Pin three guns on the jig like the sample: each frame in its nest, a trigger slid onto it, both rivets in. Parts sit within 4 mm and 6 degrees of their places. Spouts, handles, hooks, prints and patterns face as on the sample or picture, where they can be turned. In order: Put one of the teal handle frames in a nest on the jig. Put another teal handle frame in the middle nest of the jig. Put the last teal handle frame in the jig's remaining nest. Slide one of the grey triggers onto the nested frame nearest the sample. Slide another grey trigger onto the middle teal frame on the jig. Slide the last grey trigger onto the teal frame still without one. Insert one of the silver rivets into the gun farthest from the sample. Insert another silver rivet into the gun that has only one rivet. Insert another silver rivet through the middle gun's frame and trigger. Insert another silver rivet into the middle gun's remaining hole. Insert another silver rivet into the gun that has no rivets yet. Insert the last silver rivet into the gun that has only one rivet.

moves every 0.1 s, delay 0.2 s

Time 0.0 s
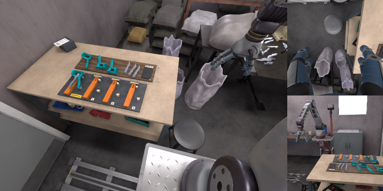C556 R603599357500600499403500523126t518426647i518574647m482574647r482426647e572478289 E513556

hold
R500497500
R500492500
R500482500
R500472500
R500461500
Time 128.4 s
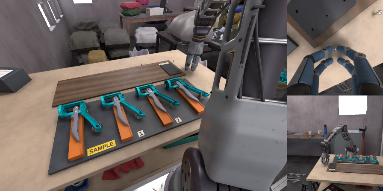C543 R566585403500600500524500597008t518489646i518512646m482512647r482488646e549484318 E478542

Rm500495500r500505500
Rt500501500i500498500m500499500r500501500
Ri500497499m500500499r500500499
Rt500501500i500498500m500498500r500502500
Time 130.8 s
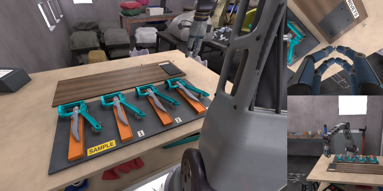C543 R558561395500600500524500597007t518488647i518511646m482507647r482493647e544476303 E478542

R459500458
R459500459
R459500459
R459500459
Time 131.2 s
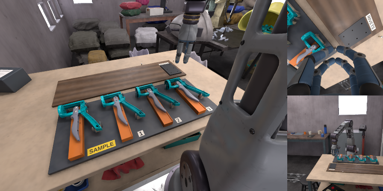C543 R541561378500600500524500597007t518488647i518511646m482507647r482493647e538471287 E478542

R459500459
R460500459
R463500463
R468500468
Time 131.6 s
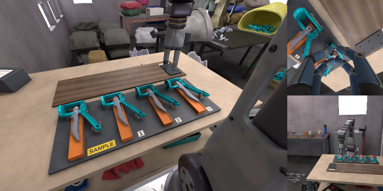C543 R525561361500600500524500597007t518488647i518511646m482507647r482493647e536468272 E478542

R476500477
R485499485
R493500493
hold
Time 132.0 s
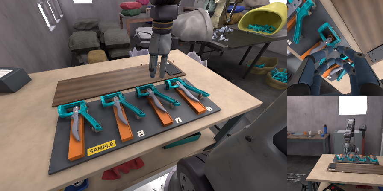C543 R512561348500600500524499597007t518488647i518511646m482507647r482493647e538468262 E478542

hold
hold
hold
R500500500
hold
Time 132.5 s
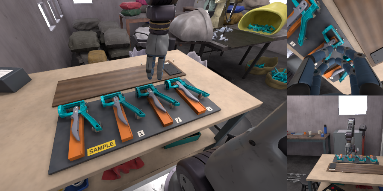C543 R510561346500600500524500597007t518488647i518511646m482507647r482493647e538468261 E478542

hold
R499504499
R498509499
R497518498499500500500
R497523497
R497523497499500501500
R498517498
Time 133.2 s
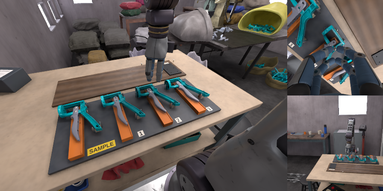C543 R510565346500600500524500597007t518488647i518511646m482507647r482493647e538468262 E478542

R499512500
R500509500
R500507500
R500504500
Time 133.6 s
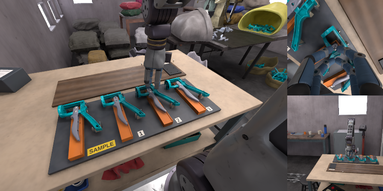C543 R509572345499600499524501597007t518488647i518511646m482507647r482493647e537468265 E478542

R500502500
hold
hold
hold
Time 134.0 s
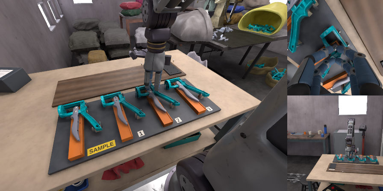C543 R509574345499600499524501597007t518488647i518511646m482507647r482493647e537468266 E478542

R500501500
hold
R500502500
R500502500i500499500
Rt500501500m500499500r500501500
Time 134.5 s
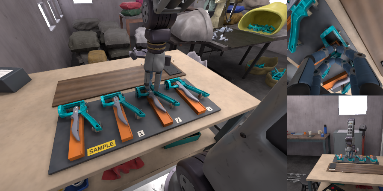C543 R509574345499600499524501597007t518488647i518511646m482507647r482493647e537468266 E478542

Rt500499500i500501500m500501500r500499500
hold
Rt500498500i500501500m500501500r500499500
Ri500502500m500502500r500498500
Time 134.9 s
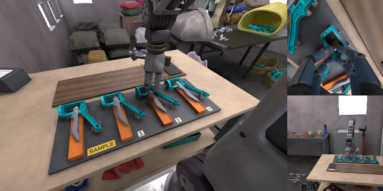C543 R509575345499600499524501597008t518488647i518512647m482507647r482493647e536468266 E478542

Rt500497500i500504500m500506500r500494500
Rt500496500i500504500m500508500r500492500
Rt500498500
Ri500501500
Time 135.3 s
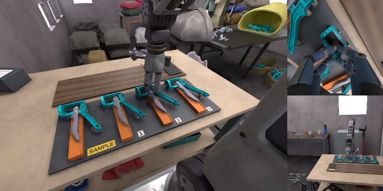C543 R509575345499600499524501597012t518486647i518514647m482509647r482490647e536468266 E478542

hold
hold
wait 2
R500495501
R500489504500499500500
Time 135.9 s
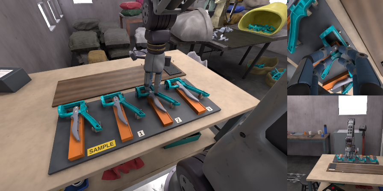C543 R509575345499600499524501597016t518484647i518516647m482516647r482484647e536468266 E478542

R499485514500497500500
R497485526500494499500
R495490541500490499500
R495495550500488500500
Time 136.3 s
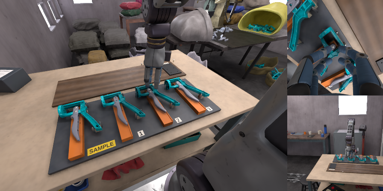C543 R509571348499600499521501598016t518484647i518516647m482516647r482484647e536468266 E478542

R494499556500487500500
R494499556501487500500
R494500556501487500500
R495500556501487500500
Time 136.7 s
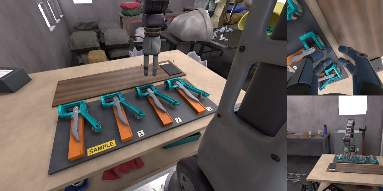C543 R506568368500600499505501600016t518484647i518516647m482516647r482484647e532470282 E478542

R494500557501487500500
R494500556501487500500
R494500556501487500500
R494501555501487500500
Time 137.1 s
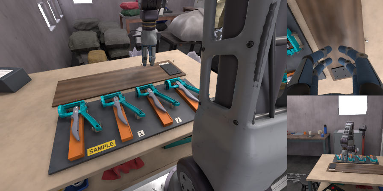C543 R504568391500600499487501599016t518484647i518516647m482516647r482484647e527476302 E478542

R494504552501488500500
R495509547501490500500
R497517535501492500500
R498523523501495500500
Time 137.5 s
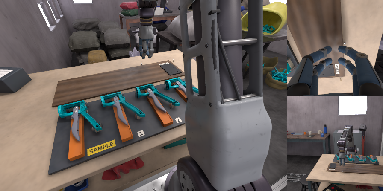C543 R501569412500600499470500595016t518484647i518516647m482516647r482484647e524486320 E478542

R499522511
R499517504500499500500
R500508500
hold
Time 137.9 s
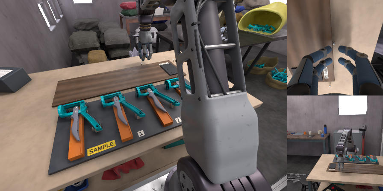C543 R501578421500600500464500593016t518484647i518516647m482516647r482484647e522493331 E478542

hold
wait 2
R499503499
R498507498
R498510497
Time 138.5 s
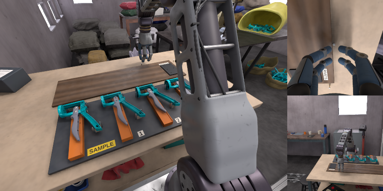C543 R501579421500600500464500593016t518484647i518516647m482516647r482484647e522494331 E478542

R498511497
R499510498
R500509499
R500505500
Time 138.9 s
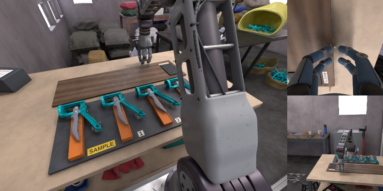C543 R500582420500600500464500593016t518484647i518516647m482516647r482484647e521494331 E478542

hold
Rt500502500i500498500m500498500r500502500
Rt500505500i500495500m500494500r500505500
hold
Rt500505500i500495500m500494500r500505500
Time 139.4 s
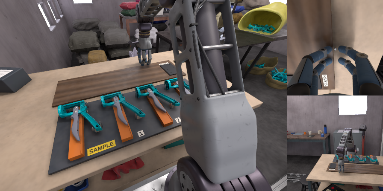C543 R500584419500600500464500593016t518484647i518516647m482516647r482484647e521494331 E478542

Rt500505500i500495500m500494500r500505500
Rt500501500i500499500m500494500r500505500
Rr500505500
Rt500502499i500497499m500498499r500501500
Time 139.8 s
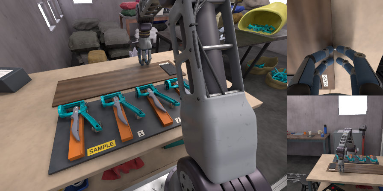C543 R500584419500600500464500593007t518489647i518512647m482509647r482489647e521494331 E478542

Rt500503499i500496499m500498499r500501499
hold
hold
R500496500
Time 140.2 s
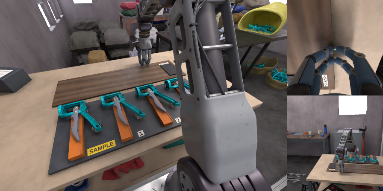C543 R500584419500600500464500593006t518489647i518512647m482506647r482492647e521494331 E478542

R500489500
R500476500
R500467500
R500460497
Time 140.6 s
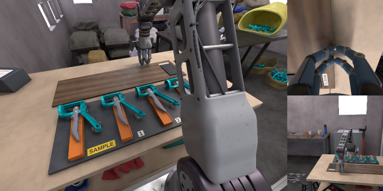C543 R500583419500600500464500593006t518490647i518511647m482506647r482492646e521494331 E478542

R499459493
R495464481
R492474469
R489485455
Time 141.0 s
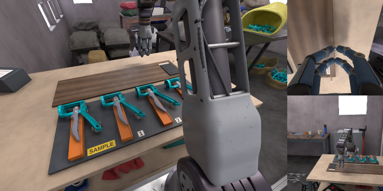C543 R500568418500600500464500593006t518490647i518511647m482506647r482492646e522491327 E478542

R487494448500500500500
R486499444
R485500444
R486500444
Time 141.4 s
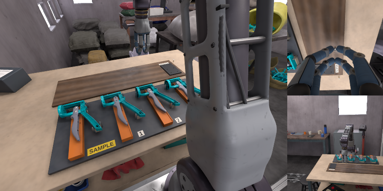C543 R496561402500600500464500593006t518490647i518511647m482506647r482492646e523481313 E478542

R486500443
R486500443
R486500444
R486500444
